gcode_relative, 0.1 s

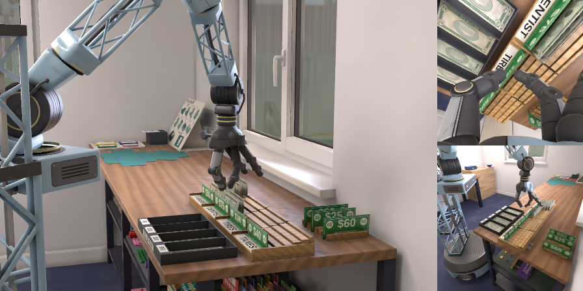R 611 -192 152, 1 1 -100, 100 -9 1, 14, tips 0 -19 176, 30 125 157, 0 17 178, -30 125 157. Base. Camera -819 -1223 539, 79 59 -15, 60 -80 0

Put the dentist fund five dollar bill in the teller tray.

G91 G1 X25.7 Y10.2 Z-0.3 A0.2 B1.7 C-6.2 S13.3
